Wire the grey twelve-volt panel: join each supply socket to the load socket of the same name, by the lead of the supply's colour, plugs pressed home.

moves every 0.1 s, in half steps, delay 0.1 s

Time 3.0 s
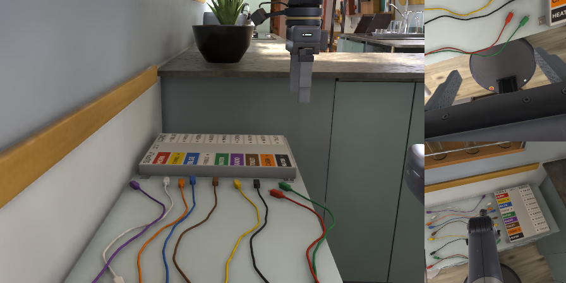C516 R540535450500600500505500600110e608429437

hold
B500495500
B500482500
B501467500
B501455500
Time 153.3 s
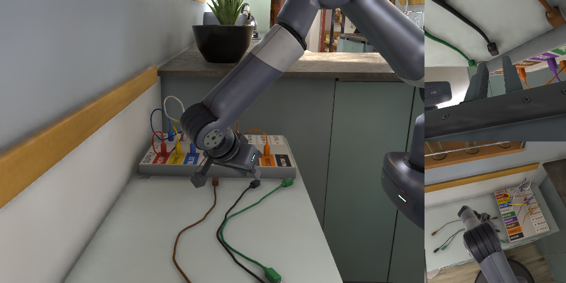C516 R522585475545565562419501559023e549483449

R514528518
R507522507
R502512502
hold
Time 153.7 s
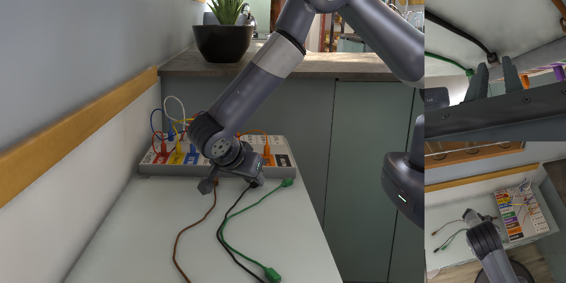C516 R524591478545565562419501559023e547485451

hold
R502498500500500500477
hold
hold
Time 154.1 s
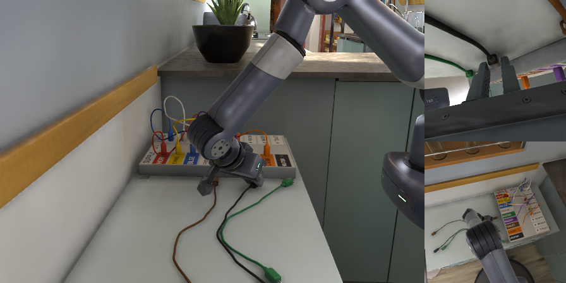C516 R524591478545564562419501559015e547485451

hold
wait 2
R502496500
R500490500
R500480498
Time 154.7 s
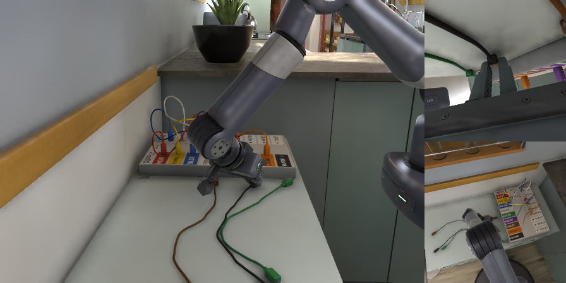C516 R524591478545564562419501559013e547485451

R502472498500500502500
R502466498503504508500
R504460499508510517500
R506458501516522534500
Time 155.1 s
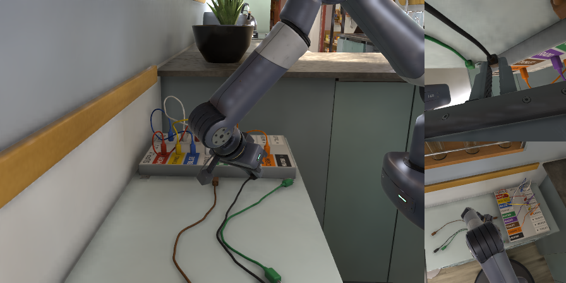C516 R524584477543566562420496560013e550481451

R511460505524532551500
R519468510524538562500
R526476515522540565500
R532484520520542565500
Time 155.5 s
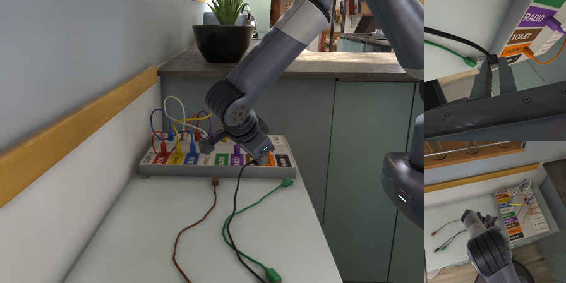C516 R527577479532570563446458573013e558470452

R535492523518544567500
R535496525514544566500
R535500525512544566500
R535502525508546566500
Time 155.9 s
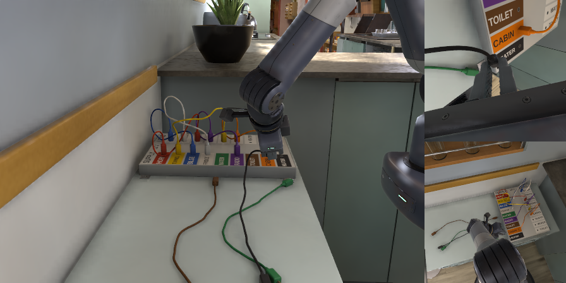C516 R534575484517575564499435576013e568461454

R533504524506548567500
R533504526502548567500
R531504526500546566500
R528502530496548566500
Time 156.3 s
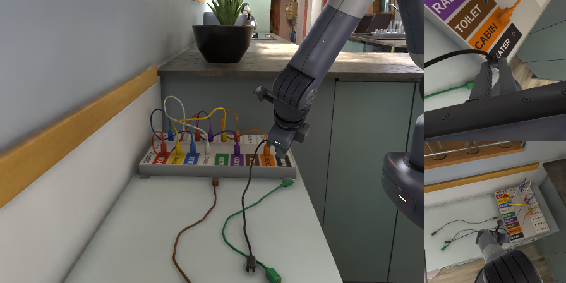C516 R541576489501577563555447564013e575455457

R526504532494548566500
R522504535490546561500
R515504538489542555500
R507506541491530539500
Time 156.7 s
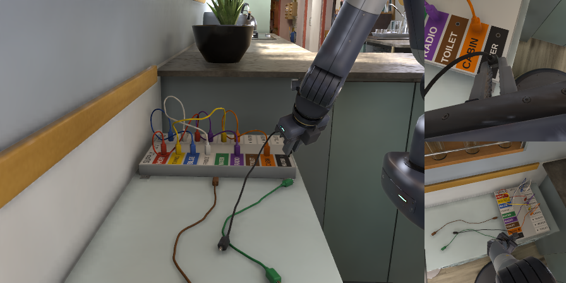C516 R546577496486578561591485540013e581452461

R499506540495516522500
R493504539499508510500
R491502535
R492502529
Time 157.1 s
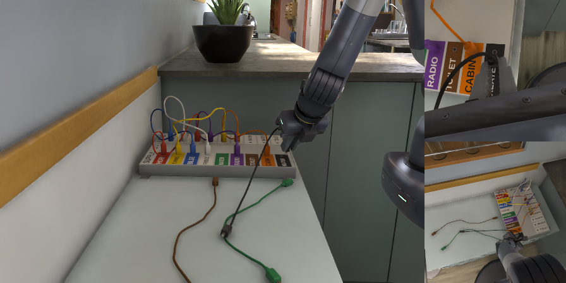C516 R546579505482578560596500529013e581452467

R495502524
R496502516
R497500510
hold
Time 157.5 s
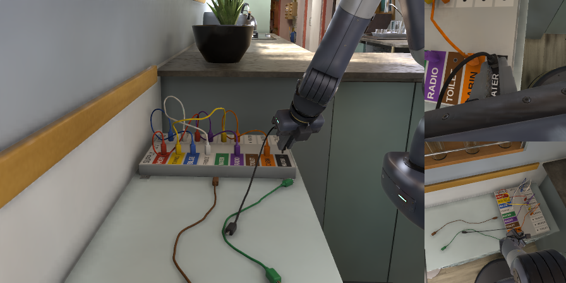C516 R544579509482578560596500529013e579453471

hold
hold
R502506500
R502514500
R500516502
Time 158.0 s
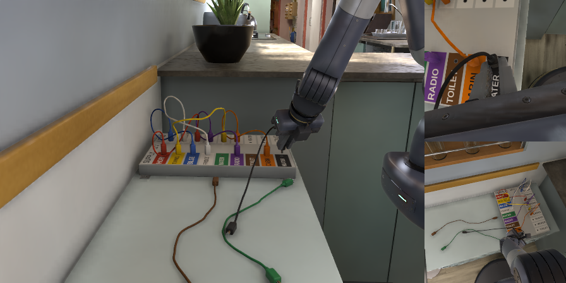C516 R544580510482578560596500529013e579453471

R500512500
R500510500
R502512500
R502510498
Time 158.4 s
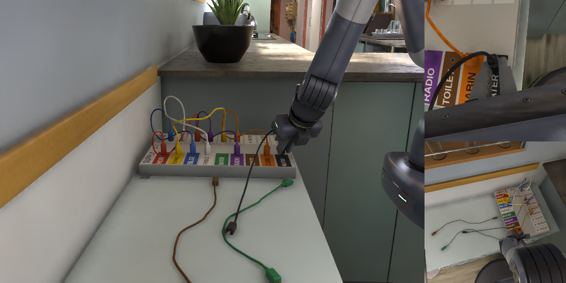C516 R544582510482577561596500529013e575455471

hold
hold
hold
R502504500
R502506500
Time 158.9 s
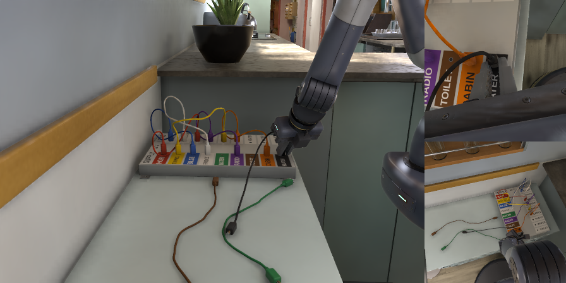C516 R544583510481577561596500529013e574456472

R502508500
R502508500
hold
hold
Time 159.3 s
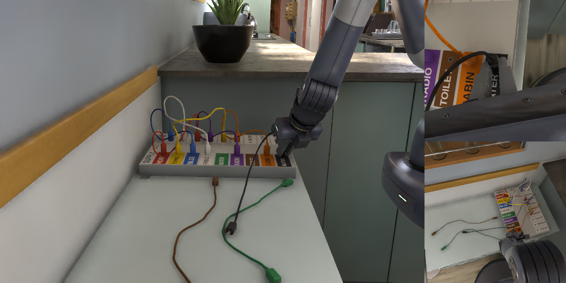C516 R544584510481577561596500529013e574456472

R502506500
R500502500
hold
R500500500
hold
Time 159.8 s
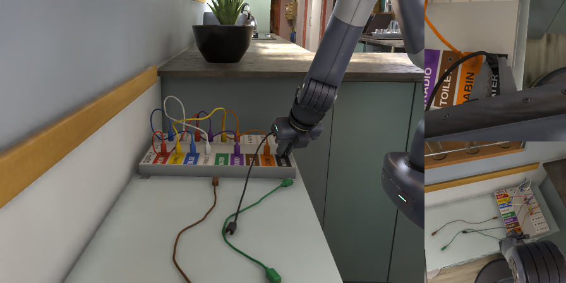C516 R544584510482577561596500529013e574456472

hold
R500500500498500500510
R500500500500500500505
hold
hold
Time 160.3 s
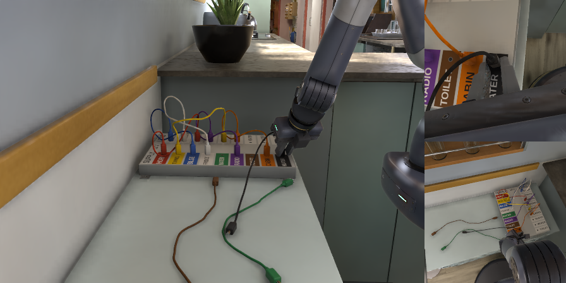C516 R544584510482577561596500529022e574456472

R504496499
R505492493
R506484481
R510474469
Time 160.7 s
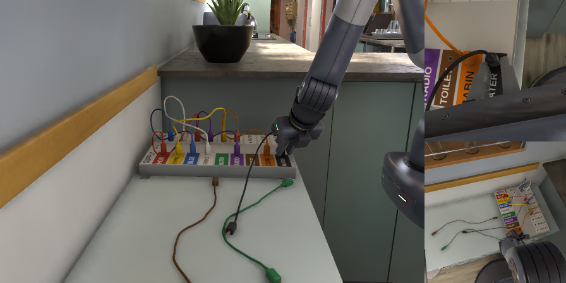C516 R544583509482577561596500529018e575456471

R510468455494500503500
R506466440485502506500
R497472431475504509505
R483486425462506511500
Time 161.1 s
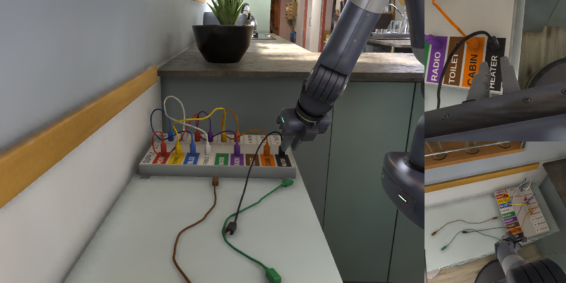C516 R546577499480580557596503529018e585450465

R473496426454508512500
R465502427452510512500
R460506430452512510500
R460510436455510508500
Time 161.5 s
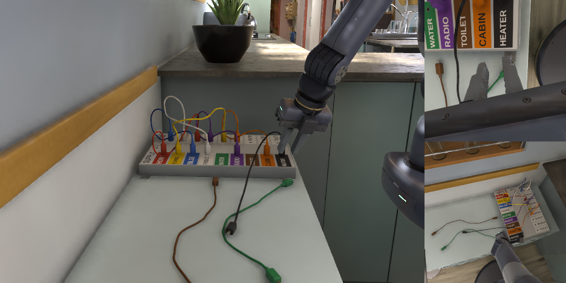C516 R541575483475592531596519519023e594446464

R461512441455510506500
R463512443457510505500
R463512443457510505500
R461512441455510502500
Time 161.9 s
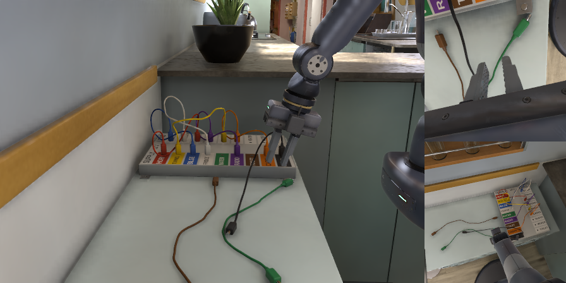C516 R533577469472596503596528504023e591447466

R457512438454510500500
R458512436452510498500
R456512434450510496500
R456512436450510496500
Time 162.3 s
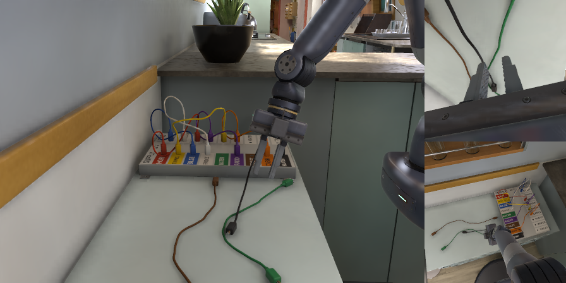C516 R524580456471592473596526487023e581452468

R457512440448510493500
R466510449449508491500
R473508458451506490500
R481506471459506489500
